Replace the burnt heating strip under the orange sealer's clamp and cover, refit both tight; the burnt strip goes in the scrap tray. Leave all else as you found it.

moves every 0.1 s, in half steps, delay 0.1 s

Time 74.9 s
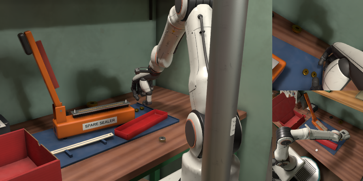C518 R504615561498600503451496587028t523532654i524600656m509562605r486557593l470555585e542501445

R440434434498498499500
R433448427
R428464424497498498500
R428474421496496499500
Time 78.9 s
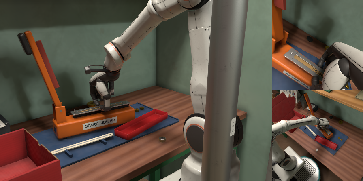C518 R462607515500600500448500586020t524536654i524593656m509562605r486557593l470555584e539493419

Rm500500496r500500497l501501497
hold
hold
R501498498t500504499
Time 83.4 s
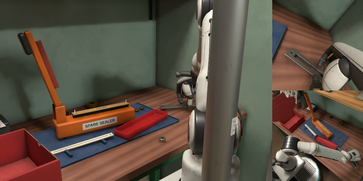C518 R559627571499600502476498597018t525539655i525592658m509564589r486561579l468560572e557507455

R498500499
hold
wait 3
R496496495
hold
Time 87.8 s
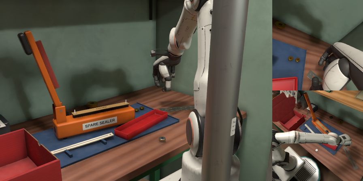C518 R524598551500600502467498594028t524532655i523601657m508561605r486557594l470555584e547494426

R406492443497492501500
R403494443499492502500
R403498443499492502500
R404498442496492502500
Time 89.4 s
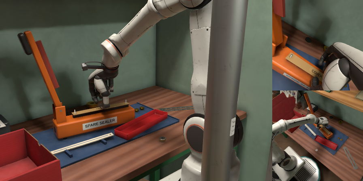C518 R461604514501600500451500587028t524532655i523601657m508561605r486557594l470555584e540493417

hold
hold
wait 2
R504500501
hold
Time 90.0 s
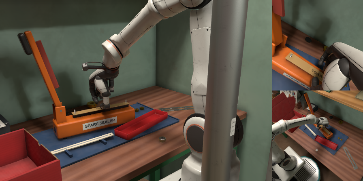C518 R461604514500600500451500587028t524532655i523601657m508561605r486557594l470555584e540493417

hold
hold
R502506501t500505500i500495500
R502512501t500506499i500496499m501500499r500501499l500500499
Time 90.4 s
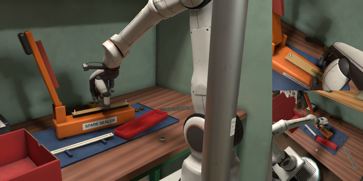C518 R462605515500600500451500587026t524533655i523600657m508561605r486557594l470555584e540493417

R501516498t500504500i500498500m501500500r500501500l500501500
R501512498t500502499i500498499
R501506498t500506498i501493498m500500497r500500497l500500498
Rt500500499i500498500m499500500r500499500l500499500
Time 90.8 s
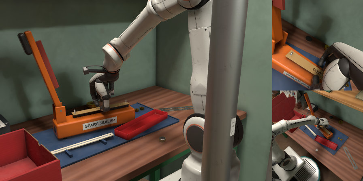C518 R462608515500600500451500587017t524539654i524595655m509562604r486557593l470556584e539493418

Rt501504499i501495499m500500498r500500498l501500498
Rt500497501i499503501m500500502r500500502l501500502
Rt500500501i500499501
Rt500503501i500497501
hold
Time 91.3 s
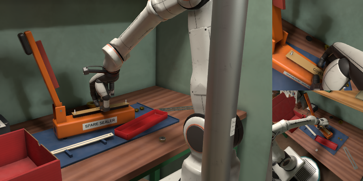C518 R462608515500600500451500587016t524540654i524593656m509561605r486557594l470555585e539493418

Rt500505500i500495500
Ri500495500
Rt500502500i500495500
Rt500499499i500499499r500500499l500500499
Rt501501499i501497498m500501498r500500497l500500497
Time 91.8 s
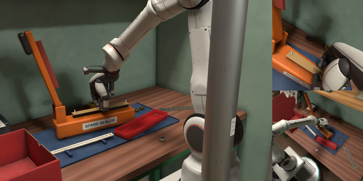C518 R462607515500600500451500587009t524544655i525588657m509561605r486557594l470555585e539493418

Rm500500496r500500496l500500496
Rt501504499i501496499m500500496r500500496
Rt500504499m500500496r499501497l500501497
Ri500497499r499501497
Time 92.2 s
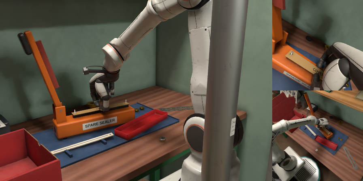C518 R462608515500600500451500587009t525544654i525587656m509562601r486557590l470556581e539493418

hold
Rm500500499
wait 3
R502496501
R502490501
R501482498
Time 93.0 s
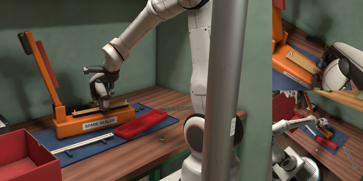C518 R462607515500600500451500587009t524544654i525587656m509562598r486558587l469557579e539493418

R501478498
R501476498
R502478501
R502480501
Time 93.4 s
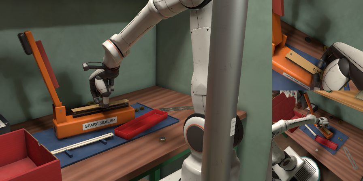C518 R462603515500600500451500587009t524544654i525587656m509562598r486558587l469557579e540493417

hold
R501496498
hold
hold
R517484499
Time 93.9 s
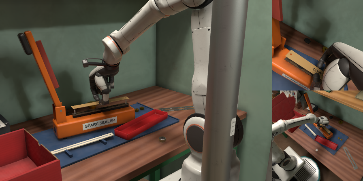C518 R462601515500600500451500587009t524544654i525587656m509562598r486558587l469557579e541493416

R536470500
R567476501500498500500
R592492503500496500500
R603498504
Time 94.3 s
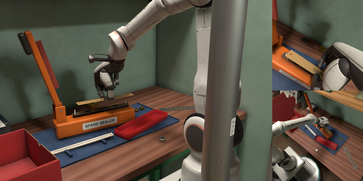C518 R469597515500600500451500587009t524544654i525587656m509562598r486558587l469557579e545492411

R606498503500498500500
R609500502501498498500
R609500502501498498500
R610502503501498498500
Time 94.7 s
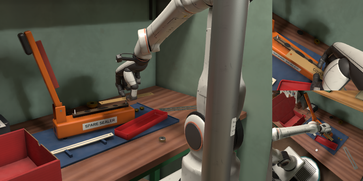C518 R495597516499600501449498586009t524544654i525587656m509562598r486558587l469557579e551492400

R609506502499496497500
R610512503499496497500
R608516504
R606524503499496497500
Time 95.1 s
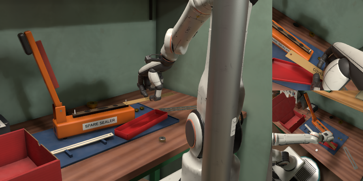C518 R516598516498600502447497585009t524544654i525587656m509562598r486558587l469557579e549493397

R604530502501496496500
R600540501
R594550500499498497500
R581566501
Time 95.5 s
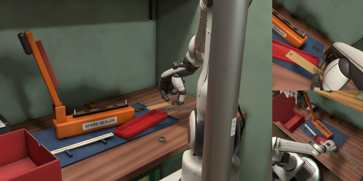C518 R541606517499600503445497584009t524544654i525587656m509562598r486558587l469557579e548492404

R564574501
R542576502
R522568500
R508558498
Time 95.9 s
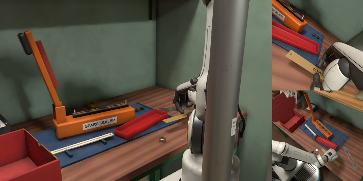C518 R552619517499600503445497583009t524544654i525587656m509562598r486558587l469557579e551493414

R501542498
R498524499
hold
hold
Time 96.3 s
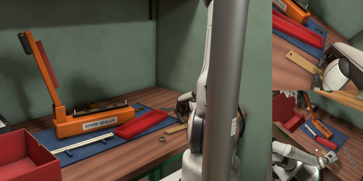C518 R554629517500600502445498583009t524544654i525587656m509562598r486558587l469557579e553494422

hold
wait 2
R498498499
hold
hold
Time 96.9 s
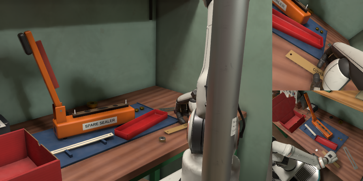C518 R553629517500600503445498583009t524544654i525587656m509562598r486558587l469557579e553494421

hold
R500502500
R500504500
R500506500
R498506499
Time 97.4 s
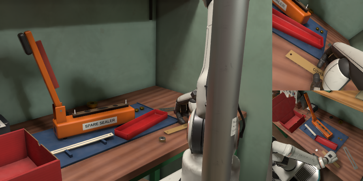C518 R553630517500600503445498583009t524544654i525587656m509562598r486558587l469557579e553494422

R498508499
R500498500
R501498498
hold
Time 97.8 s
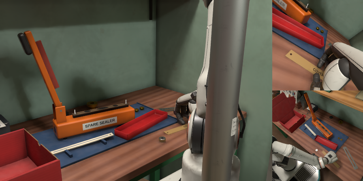C518 R553630517500600503445498583009t524544654i525587656m509562598r486558587l469557579e554494422

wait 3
Rt501504499
Rt500502500i500499500
R498498499t500499500i500501500
hold
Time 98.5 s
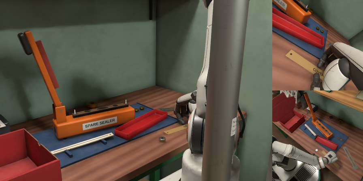C518 R554630517500600503445498583009t524544655i525587656m509562598r486558587l469557579e553494422

Rt500497500i500502500
Rt500497500i500503500
Rt500495500i499506500m500500501r500500501l500500501
Ri499509500m500500504r500500503l500500502
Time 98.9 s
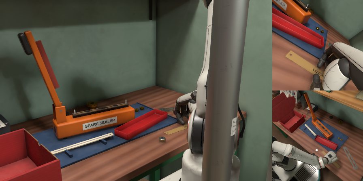C518 R553630517500600503445498583012t524541655i525589656m509562598r486558587l469557579e553494422

Rt500497500i499509500m500500505l500500502
Ri499508501m500500505r500500503l501500502
R499500502i499507501r500500503l501500502
Rm500500502r500500503l501500502
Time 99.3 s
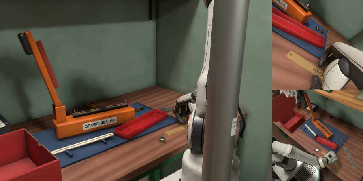C518 R553630517500600503445497583020t524537655i524595655m509562603r486558591l469557581e553494422

Ri499505502l500499502
Ri499503502
Rl501499501
R500488500i499501501
R500470500
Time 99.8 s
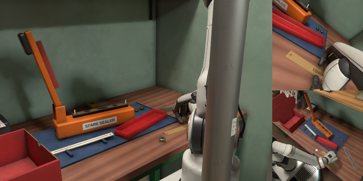C518 R553630517500600503445497583022t524537655i524599657m509562605r486557593l469555584e553494422

R493446500i500498500
R481426500i501497499
R460416500
R438418500i500498499
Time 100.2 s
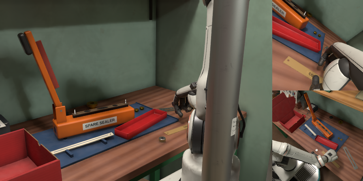C518 R552619517500600503445497583021t524537655i524598657m509562605r486557594l470555584e550492413

R419428499
R409444500499502502500
R399458500501504503500
R395468500
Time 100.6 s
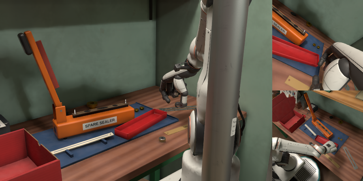C518 R535604517500600503445498584020t524537655i524596656m509562605r486557594l470555584e548492400

R390476499501502503500
R390482499501504506500
R390488499501504506500
R391492498
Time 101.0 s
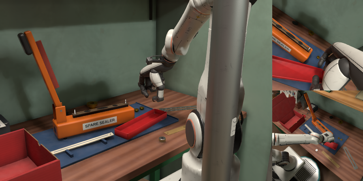C518 R509598517500600503448497585020t524537655i524596656m509562605r486557594l470555584e550492399

R388496498502502504500
R390498499502504504500
R393500499
R393502499499502504500
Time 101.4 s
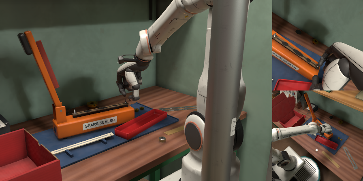C518 R485597517499600504450496586020t524537655i524596656m509562605r486557594l470555584e548492406

R410510498499502504500
R429522499501502503500
R458534498501502503500
R484540499
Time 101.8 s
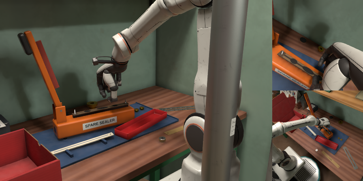C518 R468599517499600504451496587020t524537655i524596656m509562605r486557594l470555584e544493413

R501530498
R504512498
hold
R503500499
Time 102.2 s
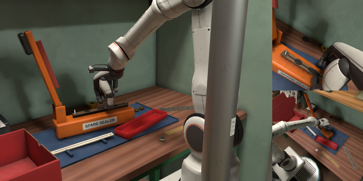C518 R465605517498600504451495587020t524537655i524596656m509562605r486557594l470555584e541493416

hold
hold
hold
R506500499
hold
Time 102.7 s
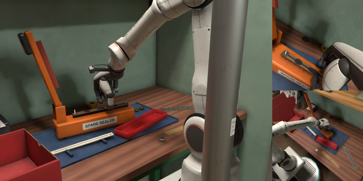C518 R465605517498600504451495587020t524537655i524596656m509562605r486557594l470555584e541493416

hold
R500508500i500499500
R500520500t500504500i500495500
R500526500
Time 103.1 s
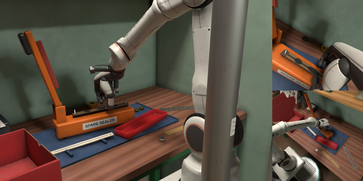C518 R466606517498600504451495587020t524537655i524596656m509562605r486557594l470555584e541493416

R502520501502498501500t500504500
R502512501t500501499i500498499
Rt500499500i500499500
Rt500499500i500498500
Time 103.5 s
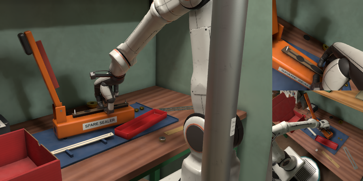C518 R466611518497600504450495587014t524541654i524591656m509562605r486557594l470555584e539493418

Rt501503499i501495499m500500497r500500497l500501498
Rt500502500i500499500m499500500r500499500l500501500
Ri500502500m500500501r500500501l500500501
Rt500504501i500496501
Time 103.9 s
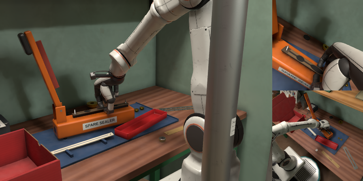C518 R466611518497600505450495587011t524543654i525589656m509561604r486557593l470556584e540493418

Ri500495500
Rt500504500
Rt500499500i500499500
Rt500503498i501495498m500500499r500500498l501500498
Rt501507496i502491496m500500496r500500496l501500496
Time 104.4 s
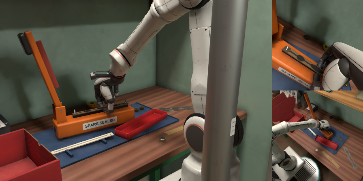C518 R466611518497600505450495587007t524545655i525586657m509561605r486557594l470556585e540493418

Rt501511496i502489495m500500495r500500496
Rt501510496m500500495r500500496l501501496
Rt501511496i502490495m500500495r500500496l501501496
Rm500500496r500501496
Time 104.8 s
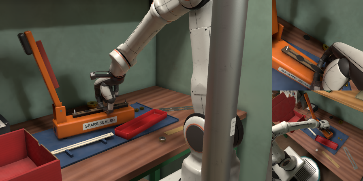C518 R466611518497600505450495587005t525547654i526584656m509561599r486557589l470556580e540493418

Rm500500496r500501496l500501497
Rm500500496r500501496l500501497
Rm500500496r500501496l500501497
Rm500501496r499501496l500501497
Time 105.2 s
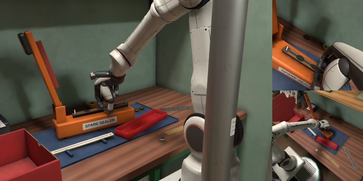C518 R466611518497600505451495587005t525547654i526584656m509562593r486558583l470558575e540493418

hold
R501498498m500502498r499502498l500501498
R501496498
R501490498
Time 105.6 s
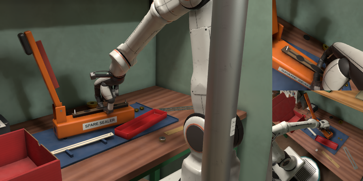C518 R466610517497600505451495587006t525547654i526584656m509564589r485560580l469559572e540493418

R500484500
R501480498
R501476498
R500474500
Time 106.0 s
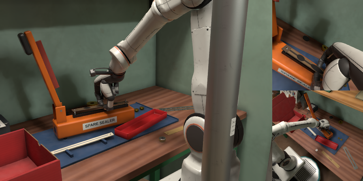C518 R466607517497600505451495587006t525547654i526584656m509564589r485560580l469559572e540493417

R500476500
R500482500
hold
hold
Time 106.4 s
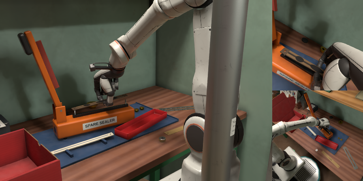C518 R465603518497600505451495587006t524547654i526584656m509564589r485560580l469559572e542493415

hold
hold
R508478498
R517460499
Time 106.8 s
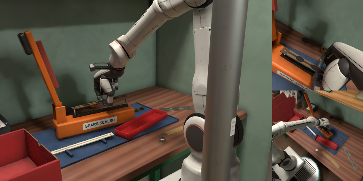C518 R466603517497600504450495587006t524547654i526584656m509564589r485560580l469559572e542493415

R537466503498496503500
R554488505495490504500
R563496506495488504500
R568496506495488504500
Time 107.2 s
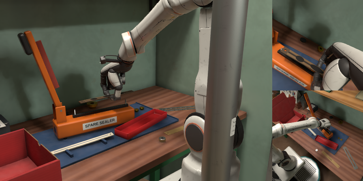C518 R474598518495600502446495584006t524547654i526584656m509564589r485560580l469559572e546492411

R570496506495488504500
R575502506494486506500
R579508507494484506500
R584512507494482506500
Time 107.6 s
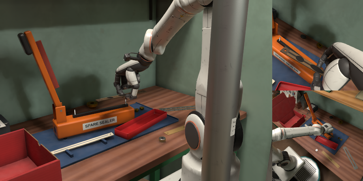C518 R490598519491600498439496579006t524547654i526584656m509564589r485560580l469559572e548492408

R579526507494484506500
R572542507495486504500t502510496r500501499
R552552505496492502500
R531554501
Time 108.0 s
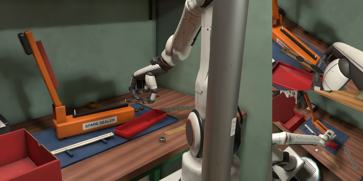C518 R507606521486599493430495571006t525547654i526584656m509564589r486560579l469559572e548493417

R513550499
R504540498
R501522498
hold
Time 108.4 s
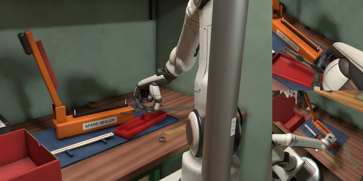C518 R509614521486599493430496571006t525547654i526584656m509564589r486561579l469559572e548493422

hold
hold
hold
R498498499
hold
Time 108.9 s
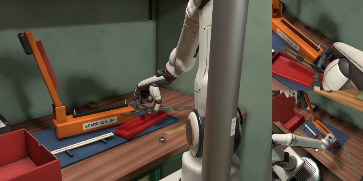C518 R509615521487599493430496572006t525547654i526584656m509564589r486561579l469559572e548493422

R498498499
hold
hold
R501508498497498505500
R501518498491498511500
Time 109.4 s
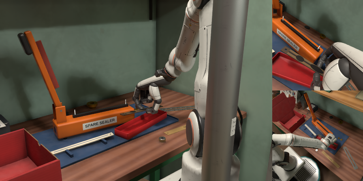C518 R508615520485599492430495571006t525547654i526584656m509564589r486561579l469559572e548494423

R500524500489498509500
R500524500493498507500
R499522497
R501520498499500502500
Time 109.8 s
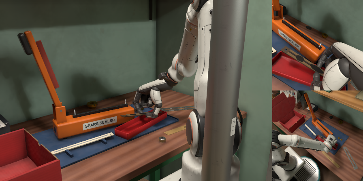C518 R508620520480597486429496570006t525547654i526584656m509564589r486561579l469559572e548495430

R501512498
hold
hold
Rt502508497i501492497
Rt501503499i500497499
